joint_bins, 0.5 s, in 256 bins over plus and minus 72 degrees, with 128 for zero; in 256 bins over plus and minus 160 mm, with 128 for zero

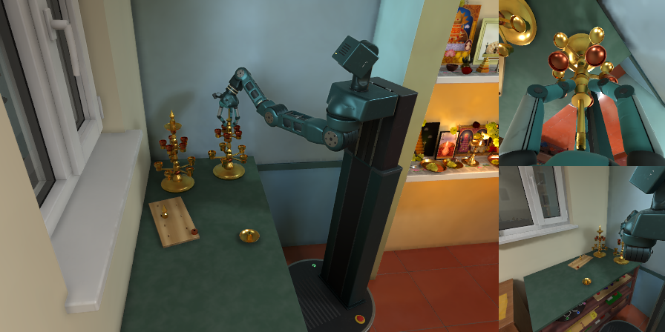R joints 76 78 46 40 -107 125, 286 -563 287, -1 1 -100, -100 5 1, 24, tips 0 -21 153, 17 10 152, -18 10 152. Torso joints 561. Base. Camera 947 925 1019, -40 -76 -51, -89 45 3

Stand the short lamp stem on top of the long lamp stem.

128 128 129 128 128 128 8 128 131 126 123 125 125 133 126 125 128 128 128 128
